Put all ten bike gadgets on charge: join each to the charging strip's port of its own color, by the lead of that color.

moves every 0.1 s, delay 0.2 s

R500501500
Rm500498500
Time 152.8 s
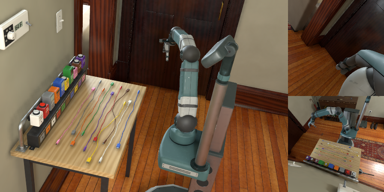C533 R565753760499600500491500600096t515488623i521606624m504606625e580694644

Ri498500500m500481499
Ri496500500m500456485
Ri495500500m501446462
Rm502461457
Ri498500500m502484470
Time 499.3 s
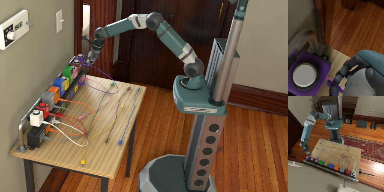C533 R441772731461576449519561577000t518535607i519555608m507545563e535678700

hold
hold
R496501494503500501500
R495502494504500502500t504517491i504484488
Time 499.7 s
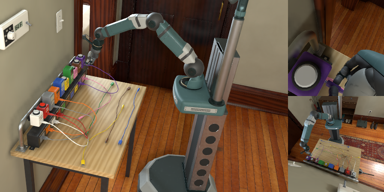C533 R440772731460576449519561577000t518535606i519555608m507545563e535678700

R492501494t505524485i506479482
R489501494i506478482
R487501495
R486500495503501500500
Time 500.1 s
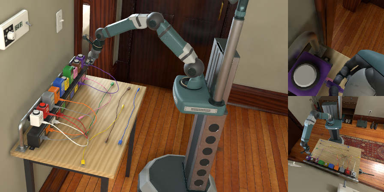C533 R440772731459576450517561578000t518535606i519555608m507545563e535677700

hold
Rt504524483
hold
hold
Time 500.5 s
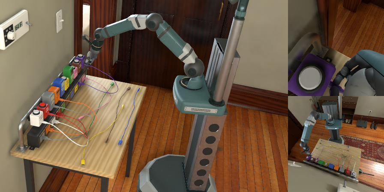C533 R439772731458576450517561578000t517536606i519555608m507545563e534679700

R493500494
R495500493
R497500493
R498500492
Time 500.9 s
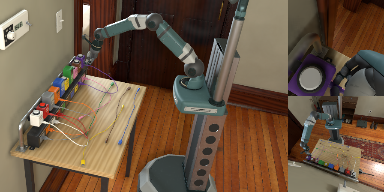C533 R438772731458576450517561578000t516536606i519555609m507545563e534679700

R498500492
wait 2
Rt502513493i503487492
Rt500499500i500499500
Rt500498500i500502500
Rt500496501i499504500
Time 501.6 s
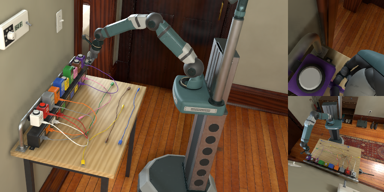C533 R438772731458576450516561578000t516536607i519555609m507545563e535678700

Rt500491499i499512499m500499503
Rt501490499i499510499m500500506
Rt501496499i499506499m500499507
Rt501501500m500500506
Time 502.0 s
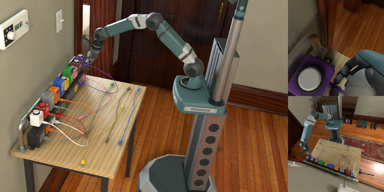C533 R439772731458576450516561578007t516531607i518560609m507544564e535678700

Rm500500505
hold
Rt500501500
Ri500499500
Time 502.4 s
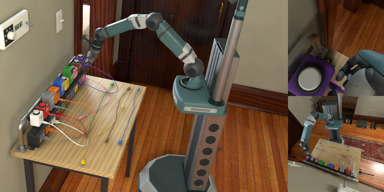C533 R439772731458576450516561578013t517527606i517566608m507544572e535678700

R501499491
R506495490
R514490488
R524485485502502499500
R534481482
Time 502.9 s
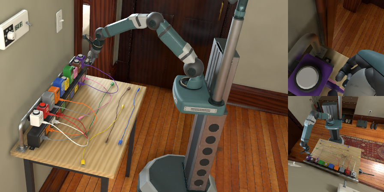C533 R440771731458576450516561578012t517528606i517566608m507544574e536676700

R542480480502502499500
R546482476503501499500
R546484469503498500500
R535492456506491502500
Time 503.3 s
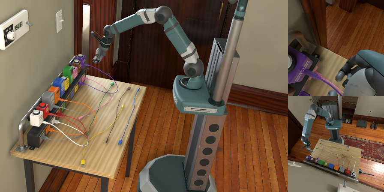C533 R454764729457575451518561577012t517528606i517566608m507544574e548665696

R517503441509481505500m500500501
R501513431511475507500
R492517425512472508500
R488518422512471509500
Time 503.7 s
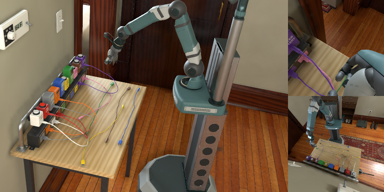C533 R471760717459576449504557582012t517528606i517566608m507544574e563654689

R486519420512471509500
R485521419512472510500
R485521420512473511500
R485521420512474512500
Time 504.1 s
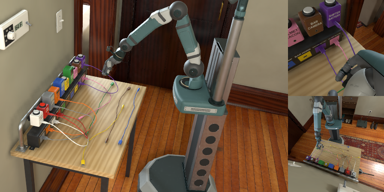C533 R470766696469578445467545583012t517528606i517566608m507544574e562654683

R485522420512474512500
R484523421512475512500
R484524422511477512500
R482527432509482511500
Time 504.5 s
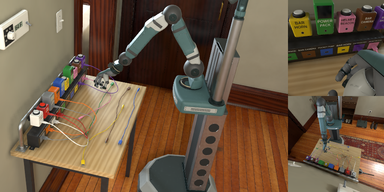C533 R465776669479582447427523565012t517528606i517566608m507544574e553658676

R480532446507488509500
R481530461504494506500
R486523473502498503500
R492513480
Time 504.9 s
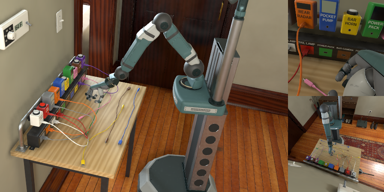C533 R458786650480585451410504543012t517528606i517566608m507544574e541668668

R498506483
R501503483
hold
hold
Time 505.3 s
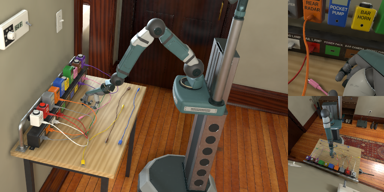C533 R453793648480585452409501541012t517528606i517566608m507544574e535674666

R498503478
R493505473501499500500
R485510465501498501500
R482514461501497501500
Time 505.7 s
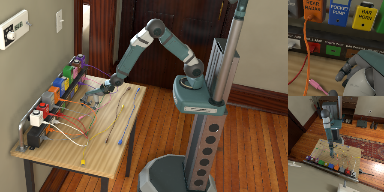C533 R452793646480585451409501541012t517528606i517566608m507544574e535674666

R485519463
R491521470501499501500
R498519478
R501515482
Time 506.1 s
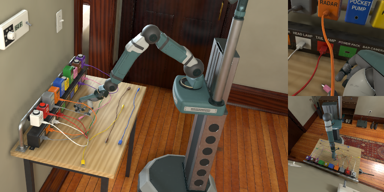C533 R445799638481585451407501536012t517528606i517566608m507544574e530681662

R503511484
R503509484
hold
hold
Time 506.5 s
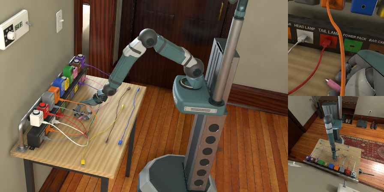C533 R445805637481585451407500536012t517528606i517566608m507544574e526687661

Rt500505500i500495500
hold
Ri500495500
R503502484i500497500
Rt500502500
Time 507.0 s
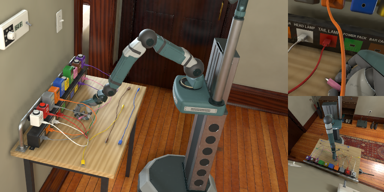C533 R445805637481585451407500536007t518531606i518562608m507544574e526687661

Rt500502500
Rt500502498i501495498m500500499
Rt501507496i502491495m500500497
Ri502491496
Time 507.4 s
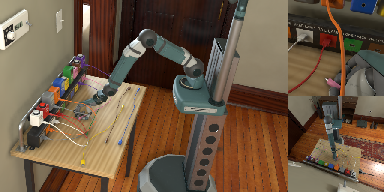C533 R445805637481585451407500536003t518534606i518560608m507544574e526687661

Rt500502499i500498499m500500497
Rt500499500i499500500m500500497
R503501484503500499500t500498501m500500497
R503500484505498499500m500500497
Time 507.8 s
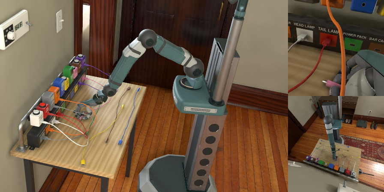C533 R445805637481585451407500536000t518535605i519556607m507544571e526687661

R502500484508495498500t500501500i500499500
R502501483511492496500
R502501483514489496500
R502501484514488497500m500500501
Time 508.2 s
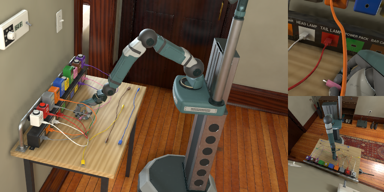C533 R445805638485588454405500532002t518534606i519557607m507544568e526687661

R502502484511491498500i500498500
R503502484507495499500t500501500
Ri500499500
R503502484502500500500t500500501m500500501
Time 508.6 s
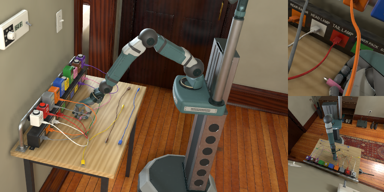C533 R445805638495594467401500516001t518535605i519557607m507544568e527686661

Rm500500502
hold
Rt500501500m499500502
Rt501504498i501496499
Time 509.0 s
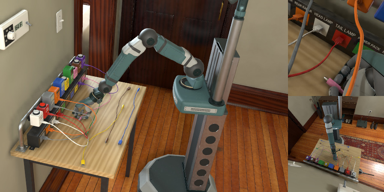C533 R445805638496595469401500513001t518534606i519557607m507544569e527686661

Rt501508496i502492497m500500498
Rt501510495i502490495m500500497
Rm500500497
Rt501510496i501490495m500500497
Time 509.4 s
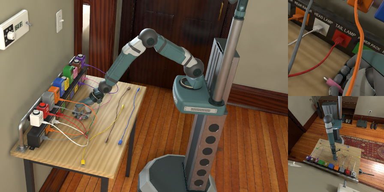C533 R445805638496595469401500513000t518535605i519556608m506544570e527686661

R503501484m500500497
R503496486501502499500m500500497
R505491489499505498500t501510495i501490494
R509486500496511497500t501507497i500493496m500501498
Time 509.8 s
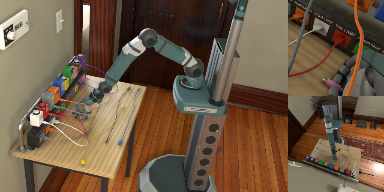C533 R445805638496595469401500513000t518536606i520555608m506544566e527686661

R514484511493518494500t501504498i499496497
R516478519490524492500
R517472521488527491500t501505498
R516466519488528491500t501506497i501494496
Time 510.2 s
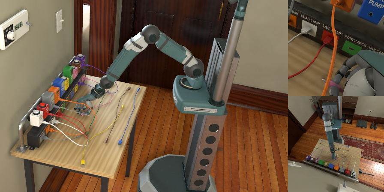C533 R447800644497593463404507526000t518536606i519555608m506545563e530681664

R514462516489527491500t501507497i501493496
R513459515490527491500t501508496i501492496
R512460515490527492500t502509496i502491495
R508464517490529492500t502510495
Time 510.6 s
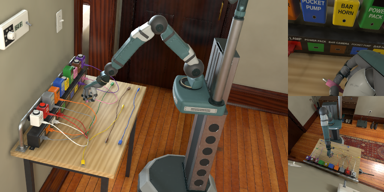C533 R453786658492585449422526556000t518536606i519556608m506545563e539669671

R504471520490530492500
R497482524491531492500t502511495i501490494
R491492528491531492500
R484501529493530493500
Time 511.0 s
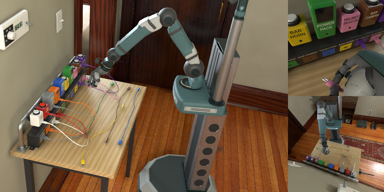C533 R455771671480578440452545575000t518536606i520556608m506545563e549661677

R480507527494526494500
R476509519497520496500
R474510511499513498500
R476508502501507499500
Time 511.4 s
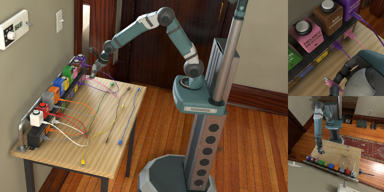C533 R449770688463572442490559580000t518536606i519556608m506545563e546663682

R481506495
R489503491t501507497i501492496
R495502489t501504498i501495497
hold
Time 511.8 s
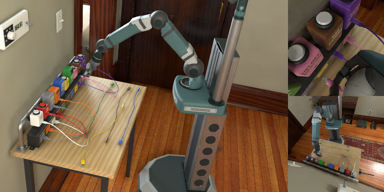C533 R440772694458571444500562578000t518536606i519556608m506545563e539670685

hold
hold
hold
R498500488501504497500
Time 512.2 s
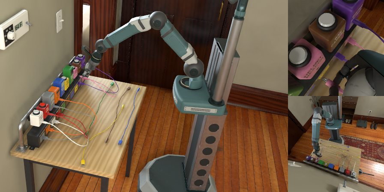C533 R439773694458571444500562579000t518536606i519556608m506545563e538670685

R496500490500507495500
R495501491499508494500
R496501492500507494500
R497501491501504496500
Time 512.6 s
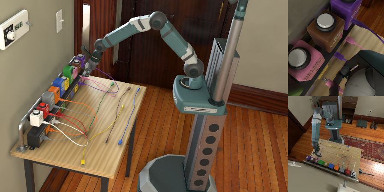C533 R439772695458572444505563577000t518536606i519556608m506545563e537671685

R498500490502502498500
hold
hold
R495502492
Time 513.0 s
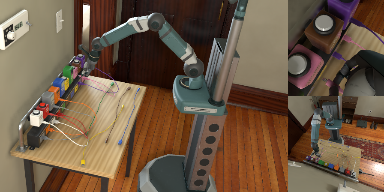C533 R438773695459573445513565575000t518536606i519556608m506545563e536673685

R492502494502501498500
R491502494
R491501493
R492501493
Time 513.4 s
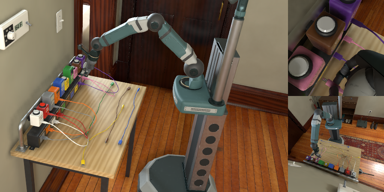C533 R437773696459573445514565575000t518536606i519556608m506545563e534674685

R493500493
R494500493
R495499493t502506498i501494497
Rt502507497i501493496
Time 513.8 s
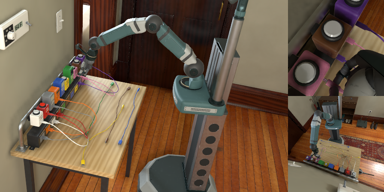C533 R434773697460573445515564575000t518536606i519555608m506545563e533676686

R497500492t502508496i501492495
Rt503509496i502491495
Rt503510495i502490494
Rt503511495
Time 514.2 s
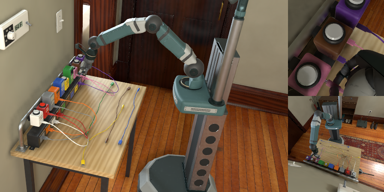C533 R434772697460573445514564575000t518536606i519555608m506545563e532677686

hold
hold
R497501491502502499500t504518490i504484489
R497501490502504499500t504523485i505479484
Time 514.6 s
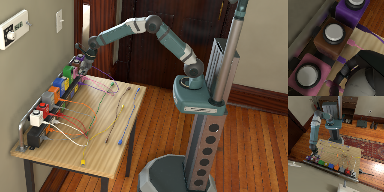C533 R434772697460573445514564575000t518536606i519555608m506545563e532677686

R494501491502504500500t504524484i505478483
R491501492502503500500
R489500492
R489500492
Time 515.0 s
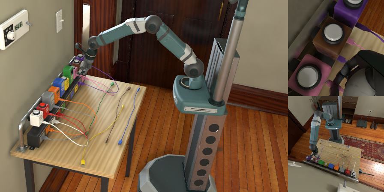C533 R433772697458573446517565574000t517537606i519556608m506545563e532677686

R491500492
hold
hold
R494500492
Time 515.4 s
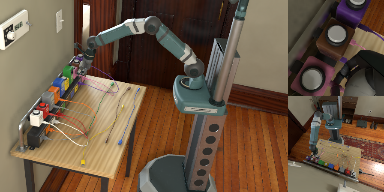C533 R432772697458573446518565574000t516537606i519556608m506545563e531678686

R496500491
R498500491
R499500491
R499500491
hold
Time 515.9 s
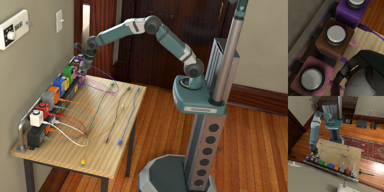C533 R432772697457573446518565574000t517537606i519556608m506545563e531678686

hold
R498500491502503500500
R497500491502505501500
R494500492
R491499492502502500500
R489499493
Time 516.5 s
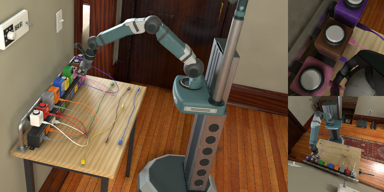C533 R432772697456572447519566573000t517537606i519556609m506545563e532677686

R488499493
R488500493
hold
hold
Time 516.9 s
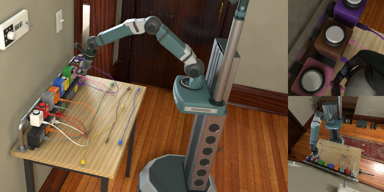C533 R431772697455572447521566572000t515538606i518556609m506545563e531678686

hold
R492500492
R495500491
R497500491
R499500490
R499500490
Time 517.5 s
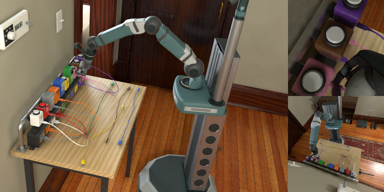C533 R431772697455572447520566572000t514538606i519556609m506545563e531678686

hold
hold
R498499491502503501500
R497499491502505502500
R494499492502505501500
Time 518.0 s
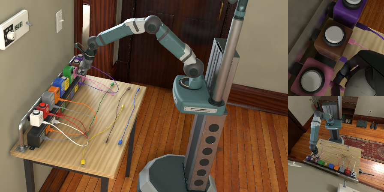C533 R432772697455572447520566572000t515537606i519556609m506545563e532677686

R491499492
R488499493
R487499493
R487499493503501501500
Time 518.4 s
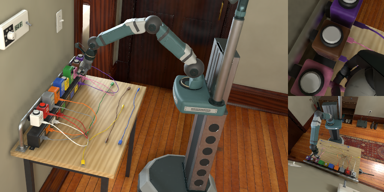C533 R431772697452571448523567571000t515538606i519556609m506545563e532677686

hold
hold
hold
R492499492
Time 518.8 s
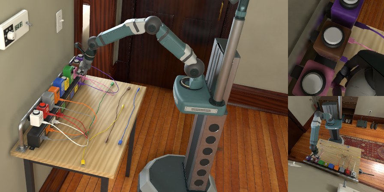C533 R431772697451570449523567570000t513538605i518556609m506545563e531678686

R495499491
R497499491
R499499490
R499499490
hold
